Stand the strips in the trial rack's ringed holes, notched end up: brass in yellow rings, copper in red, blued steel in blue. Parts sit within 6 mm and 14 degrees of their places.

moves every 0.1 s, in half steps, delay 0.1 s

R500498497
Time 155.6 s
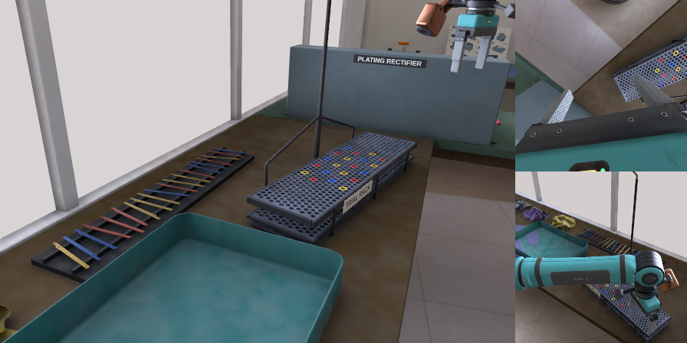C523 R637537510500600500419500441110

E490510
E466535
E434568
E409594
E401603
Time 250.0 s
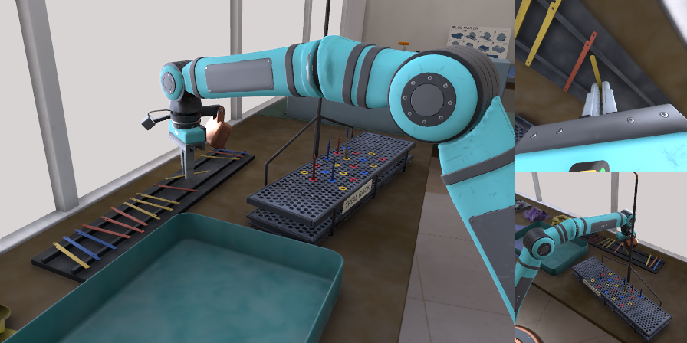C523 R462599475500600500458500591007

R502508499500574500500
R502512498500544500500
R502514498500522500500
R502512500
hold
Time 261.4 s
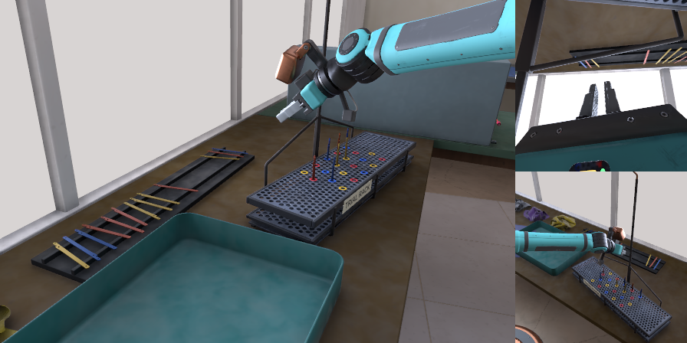C523 R514562478439568541461519410013

R396572579480484446500
R408572582477486447500
R419568582474490450500
R426566580473492454500
R432564578473494457500
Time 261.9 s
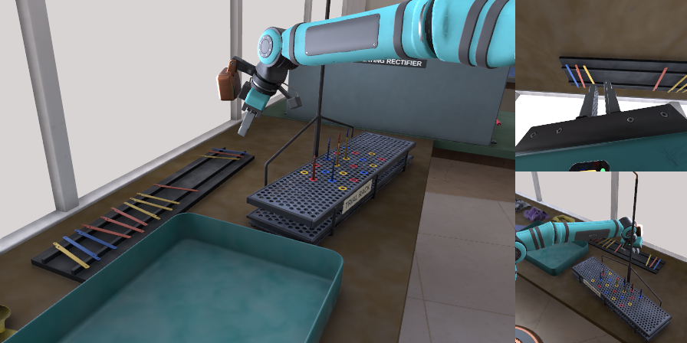C523 R493577495468592522478516404013

R438564573473496459500
R444562566474498462500
R453560555478500468500
R465554543483500475500
R478542528489500484500
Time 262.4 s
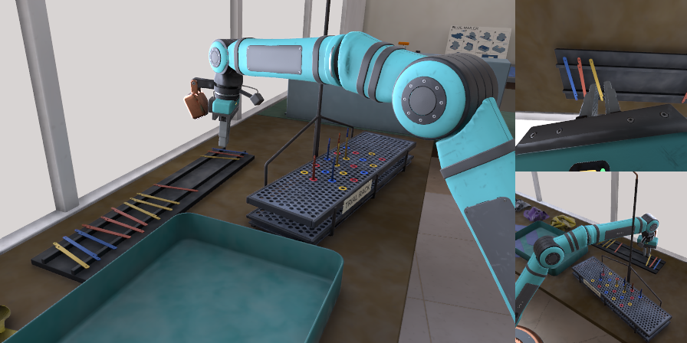C523 R481591510494600504483503402013

R488528514494500491500
hold
R498504500
hold
hold
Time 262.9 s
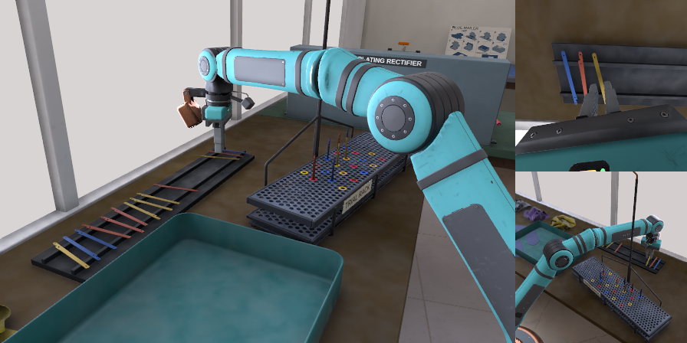C523 R478596513500600500483500401013

hold
R502512498
R500524498
R500532498
R500528498
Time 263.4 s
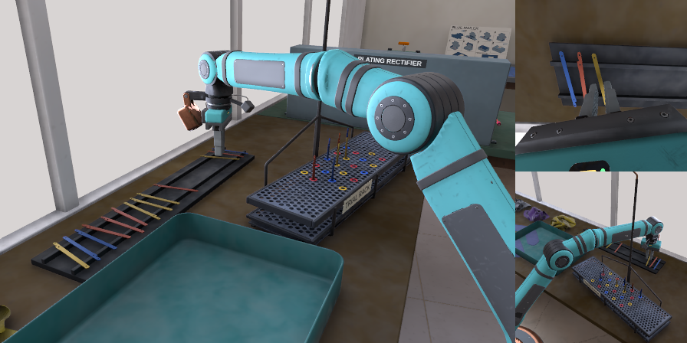C523 R478599513500600500483500401013

R502518498
hold
hold
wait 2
R500496498500500500497
R500496498500500500496
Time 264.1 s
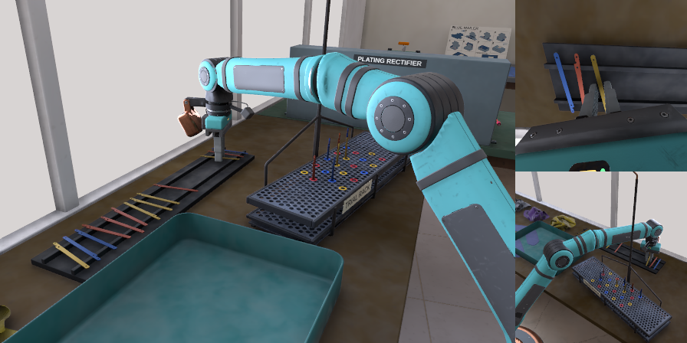C523 R478602513500600500483500401013

hold
R502498498500500500497
hold
hold
hold
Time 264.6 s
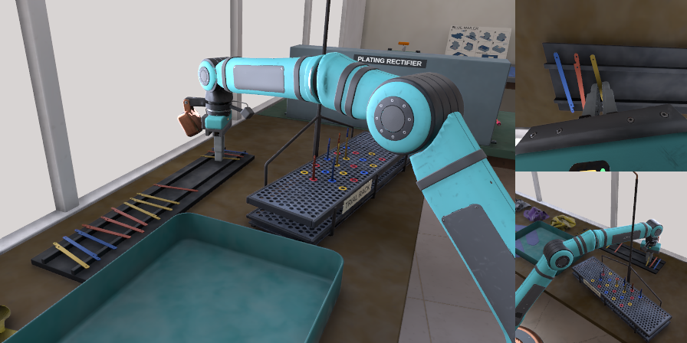C523 R478602513500600500483500401007

hold
R500488498500506500500
R500480498500516500500
R502476498500542500500
R502480498500572500500
R503488497500600500500
R503492497502620499500
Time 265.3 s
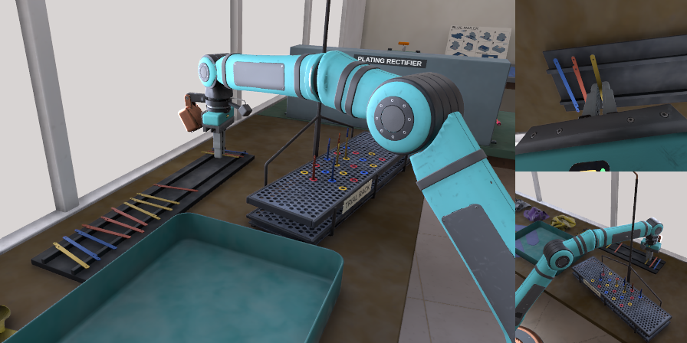C523 R478599513500600500463500407007

R502496496502628499500
R502496496500632500500
R501496496500634500500
R502496496500634500500
R503496497502634501500
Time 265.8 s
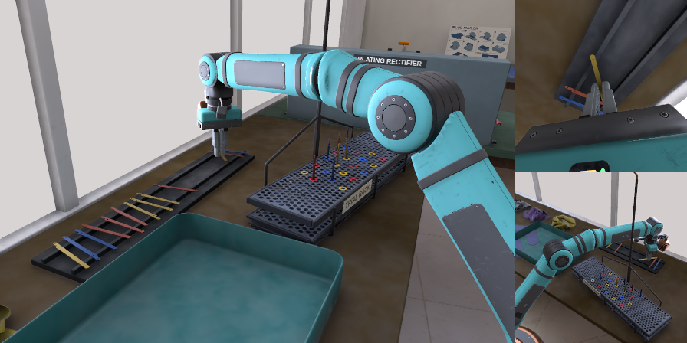C523 R479599512500600500404500472007

R502498496502634500500
R504498496500634500500
R503498495500634500500
R503496496500636500500
R502496496500636500500
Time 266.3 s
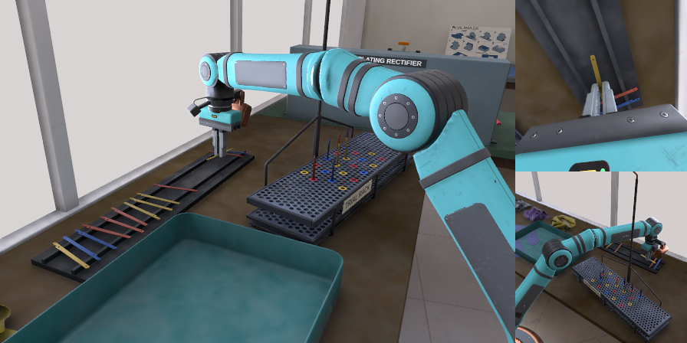C523 R479599512500600500423500564007

R501496496500634500500
R502498496500634500500
R501498496500628500500
R502498496500620500500
R502502498498600500500
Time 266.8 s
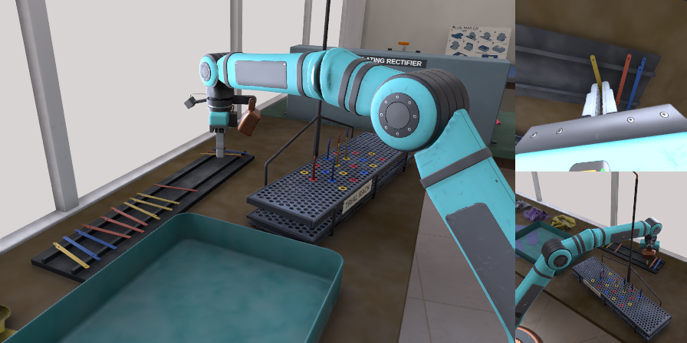C523 R479599511500600500511500599007

R501508498498578501500
R501514497500548500500
R501514497500524500500
R501508497
R502504499
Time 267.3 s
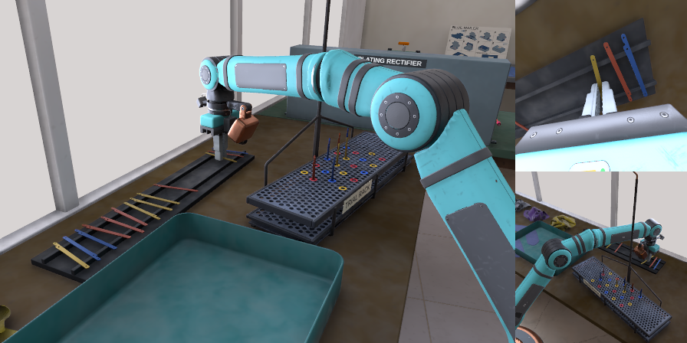C523 R479601511500600500559500581007

hold
hold
R500498497500500500507
hold
hold
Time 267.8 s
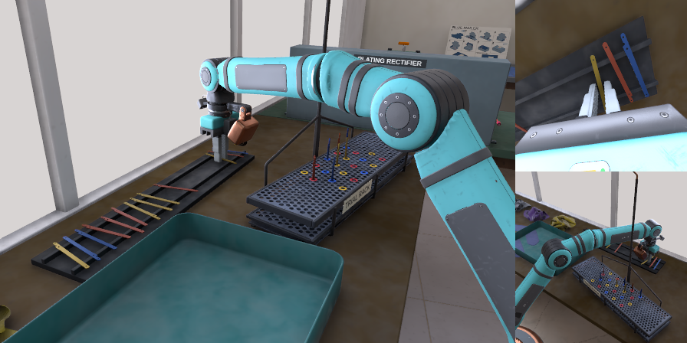C523 R479602511500600500560500580014

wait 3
R502482499
R503468498502500503500
R511458492508500511500
R520460483517502522500
R531470474528502537500
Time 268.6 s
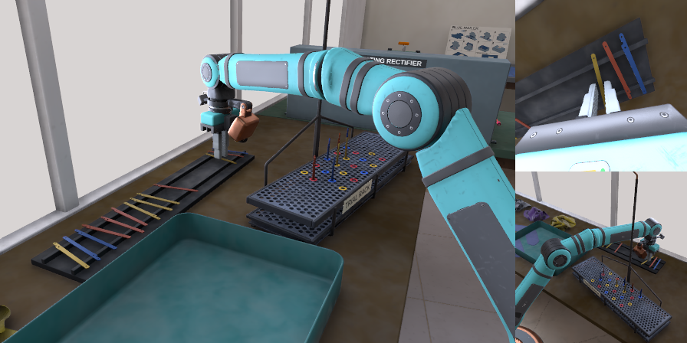C523 R480599511498600501560500580014

R537480470536500545500
R539490468539500548500
R535494471534500545500
R528496477525500534500
R521496484517502522500
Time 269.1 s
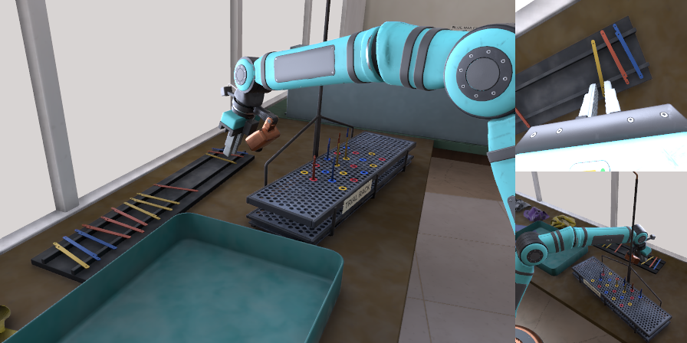C523 R486595505469592523560500580014

R511498492510502513500
hold
hold
hold
R500496497
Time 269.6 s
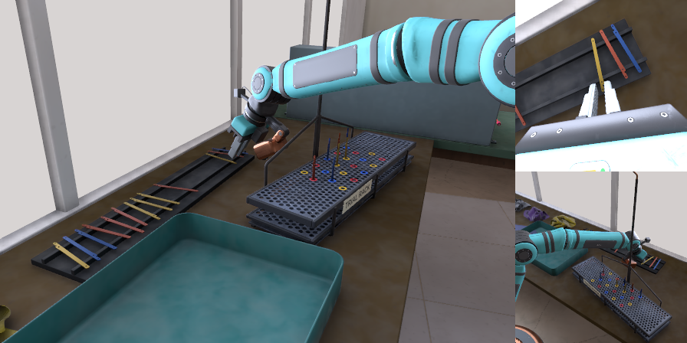C523 R489595504460587530561500579014

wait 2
R500512497500498500500
R499524498
R500532500
R500528500
R502516499
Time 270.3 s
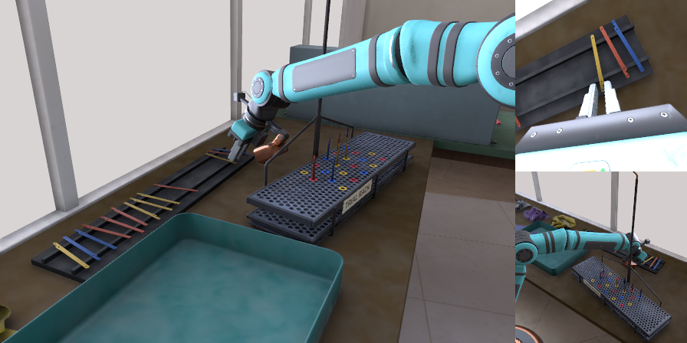C523 R489598504460587530560500580014

hold
hold
R500498497
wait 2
R500496497502500499497
R500496497502500499496
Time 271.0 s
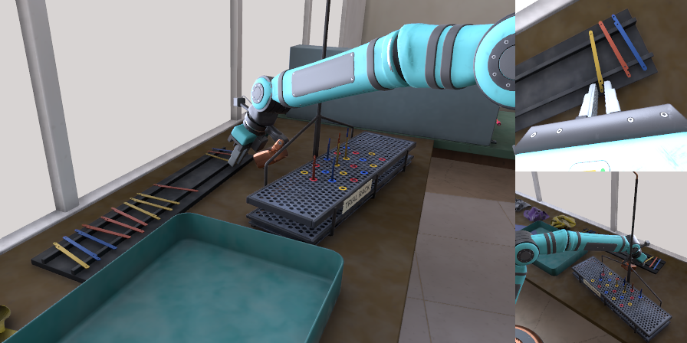C523 R489601504460587530560500580014

hold
R502498499500500500497
hold
hold
hold
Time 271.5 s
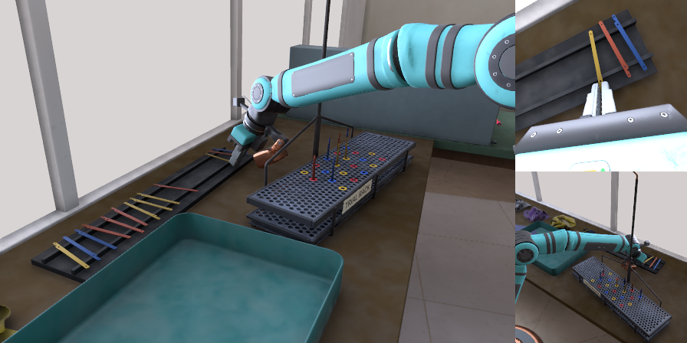C523 R489601504460587530560500580005

hold
R500482497500500500496
R500464497502498499497
R498440494507486490500
R496422488516472481508
R498404477528448467500
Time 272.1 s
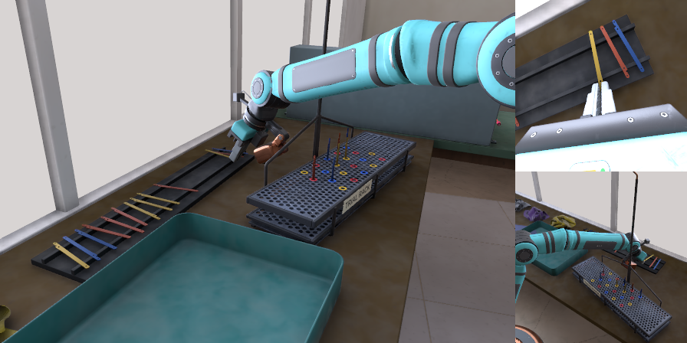C523 R489596503461587530558498581004

R507392462541430457500
R520388448554414453508
R531392436559408453500
R543400430563406456500
R548404424565406459500
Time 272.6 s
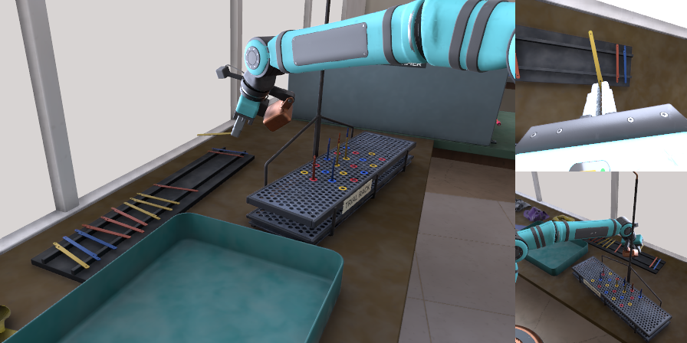C523 R491576496469587539507461592005

R553408423568406462500
R559412423566408465500
R563422431563414469500
R564430438558420473500
R562438446555428476500
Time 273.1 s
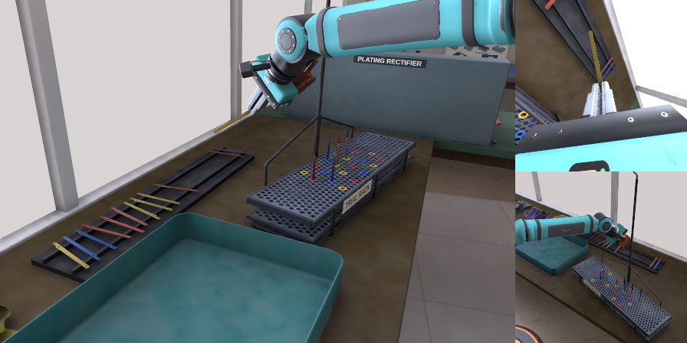C523 R502557480459573554442433546005

R559444454552434478500
R558450457550438479500
R558458463550440478500
R557464465551442475500
R558468467551444474500
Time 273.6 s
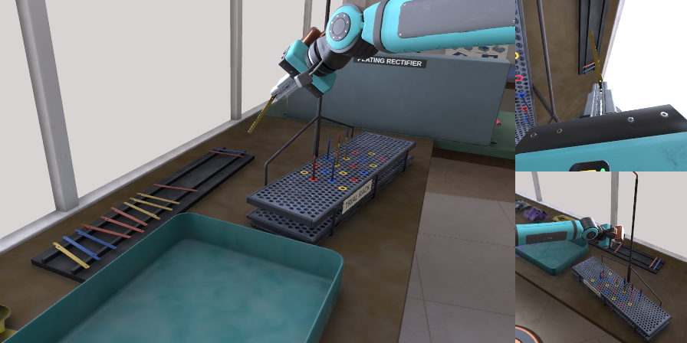C523 R514546470443561555422439487005

R558476470554446473500
R558486473558446469500
R556498479560446463500
R549512483557454465500
R539526489549462468500
